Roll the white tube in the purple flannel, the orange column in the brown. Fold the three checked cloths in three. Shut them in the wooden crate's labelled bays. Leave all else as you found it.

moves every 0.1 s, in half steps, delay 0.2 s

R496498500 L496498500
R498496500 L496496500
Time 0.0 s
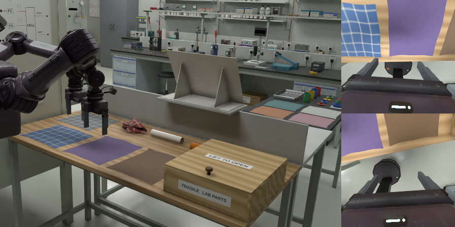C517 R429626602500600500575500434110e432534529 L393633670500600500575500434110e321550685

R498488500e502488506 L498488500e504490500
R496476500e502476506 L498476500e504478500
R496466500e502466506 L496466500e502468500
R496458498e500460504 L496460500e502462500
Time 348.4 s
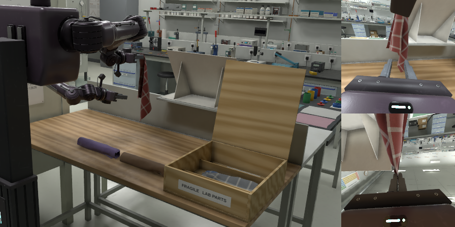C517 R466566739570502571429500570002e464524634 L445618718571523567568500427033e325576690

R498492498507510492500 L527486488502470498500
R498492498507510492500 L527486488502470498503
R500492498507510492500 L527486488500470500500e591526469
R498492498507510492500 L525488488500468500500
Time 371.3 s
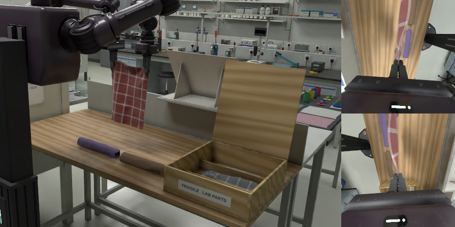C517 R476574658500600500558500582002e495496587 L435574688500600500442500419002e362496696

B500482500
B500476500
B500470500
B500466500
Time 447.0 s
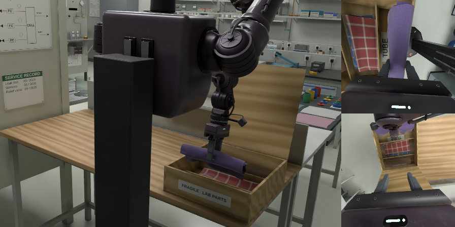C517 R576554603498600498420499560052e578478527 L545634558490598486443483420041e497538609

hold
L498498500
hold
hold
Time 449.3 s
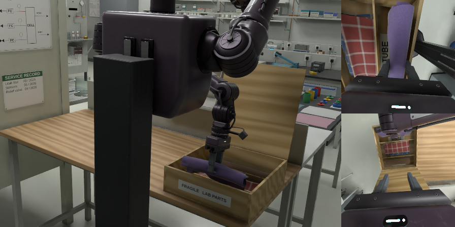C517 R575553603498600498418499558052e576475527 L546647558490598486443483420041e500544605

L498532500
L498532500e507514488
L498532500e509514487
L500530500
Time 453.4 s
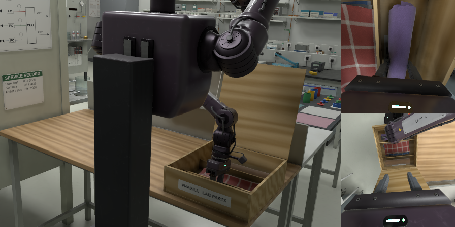C517 R575553603498600498418499558052e576475527 L549671562490599486443483420051e503557597

L498480498
L496476498
L498474500
L498474500
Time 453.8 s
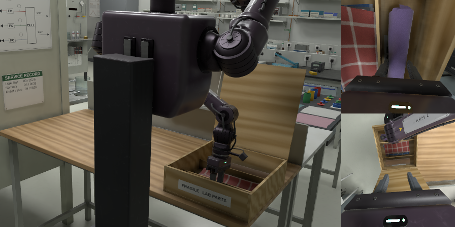C517 R575553603498600498418499558052e576475527 L549667562490599486443483420051e502555598

L498474500e504480506
L498472502
L498462502
L496448506
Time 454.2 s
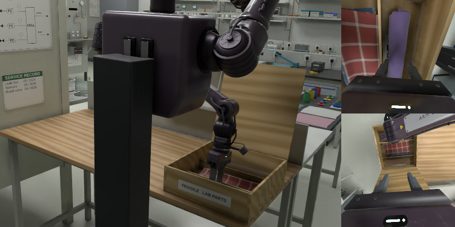C517 R575553603498600498418499558052e576475527 L550661563490599486443483420051e502551600

L496440506
L495438508
L497436508
L498436506
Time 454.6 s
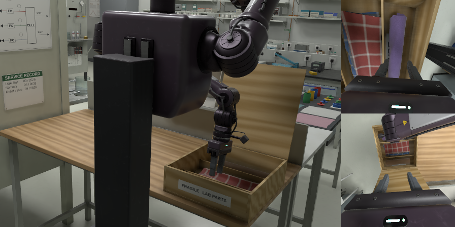C517 R575553603498600498418499558052e576475527 L549650564491599486443483420051e500545604

L496444506e497464510
L496454504
L498468502
L498482502
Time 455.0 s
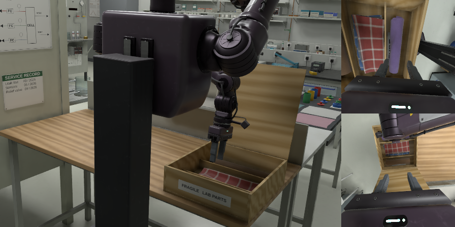C517 R575553603498600498418499558052e576475527 L549637566490599486443483420051e498537608

L498492500
L498496500
hold
hold
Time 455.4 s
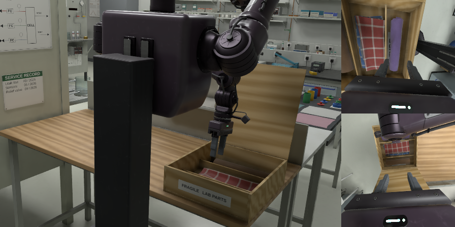C517 R575553603498600498418499558052e576475527 L549633566490599486443483420051e497534609

L490498503
L477498508502500500506
L458496519
L441492532502500498513
L427490541504500496500
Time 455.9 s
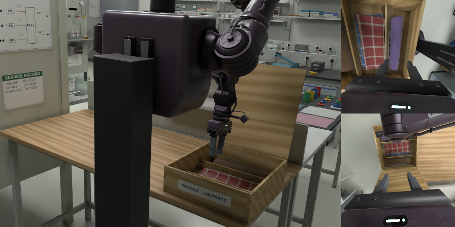C517 R575553603498600498418499558052e576475527 L547633567490599486443483420051e496534610

L416490546504500496511
Re493504508 L412492546504500498500e419478536
L414492546504500498507
L416490546504500498500
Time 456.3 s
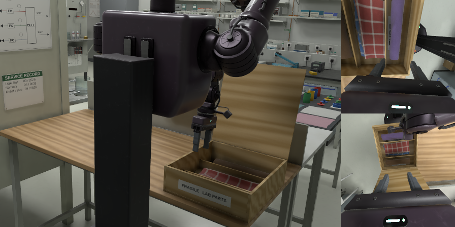C517 R575553603498600498418499558052e576475527 L532631576492599489443487419070e481532619

L414488546504500498507
L414490544504500498500
L414490546504500496506e400482502
L414492546504500498500e396484496
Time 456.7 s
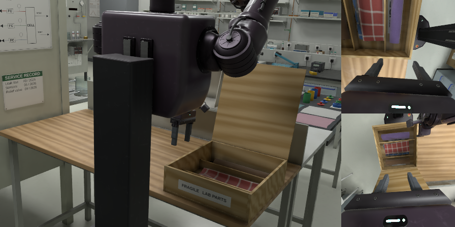C517 R575553603498600498418499558052e576475527 L513630587494600492443490419084e460527625

L416490546504500498507e391488488
L416490546504500498500e389490478
L416490544504500498506e388494468
L416490544506500496500e385506453
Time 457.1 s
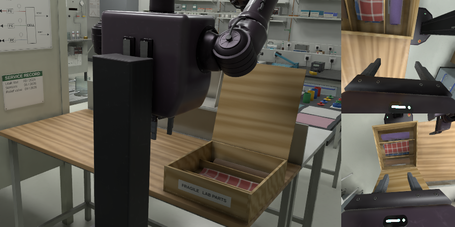C517 R575553603498600498418500558052e576475527 L494628598497600495442494418097e436524624

R500498496500500500500 L418490544506500498505e392520446
L425490538504500498500e410526443
L437492533
L458494523502500500500
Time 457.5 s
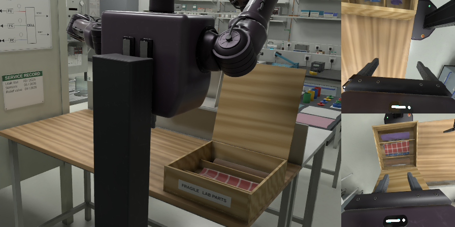C517 R575553604498600497418500558052e576475527 L476626608499600498442498419108e410526614

L477496512502500500500
L492498503
hold
hold
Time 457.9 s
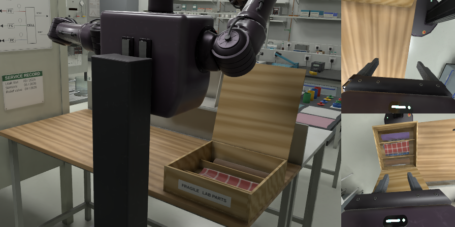C517 R575552604498600497418500558052e575475527 L466625614500600500442500419108e398529604

hold
L498498496
hold
B502501499
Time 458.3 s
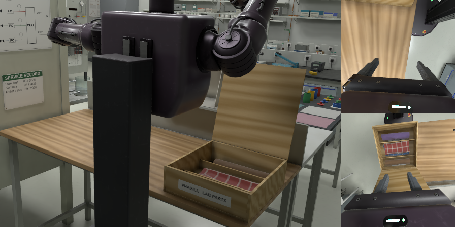C517 R575553604498600497418500558052e575475527 L466625614500600500442500418108e398529604

B508505497
B516509493
B525514489
B532518486
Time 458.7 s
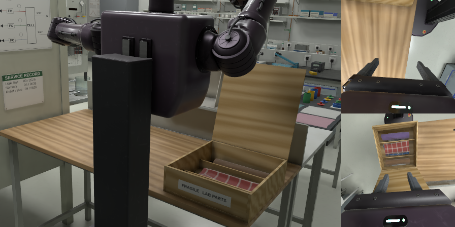C517 R575552604498600498419500558052e575475528 L466624615500600500442500419108e398529606

L502502506 B538521483
B542523481
B544524480
B545524480
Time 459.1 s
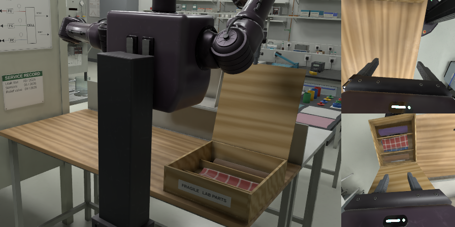C517 R581553616498600497421500562052e578476541 L472625632500600500438500421108e405529625

B544524481
B541523482
B537520483
B532517486
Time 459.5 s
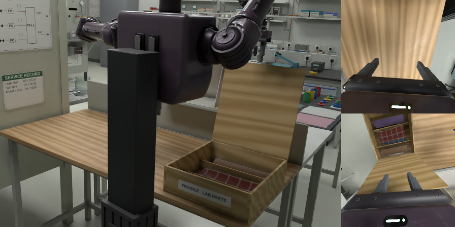C517 R591553633498600498425500566052e583475556 L483625655500600500434500425108e414529652

B525514489
L499496492502500500500 B517510492
B508504496
hold
